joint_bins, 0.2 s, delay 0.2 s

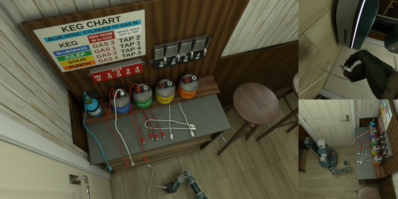R joints 21 35 -30 77 -72 98 7, 424 -93 184, 21 87 -46, -97 24 1, 10, tips 15 34 124, 24 59 125, 7 59 125, -10 43 56, -22 42 51. Torso joints 102. Base. Camera 400 55 2057, 41 -9 -91, -22 -98 0

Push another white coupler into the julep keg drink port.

112 139 143 158 138 111 136 0 128 128 128 128 128 128 128 128 128 128 128 128 128 128 128 128 128 128 128
